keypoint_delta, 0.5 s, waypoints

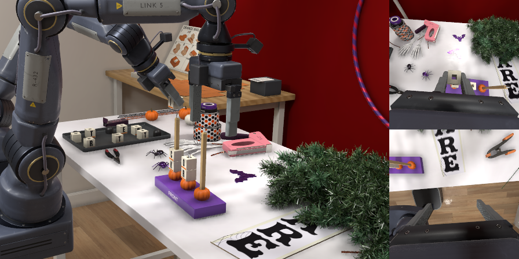R 41 268 996, 0 100 0, 54 0 -84, 110. L -43 317 1400, 55 77 33, 50 0 -86, 29. Base. Camera 571, 1 27 96, 100 -3 0

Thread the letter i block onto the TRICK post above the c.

R500500500500500500500500500 L505501492499500497508500489
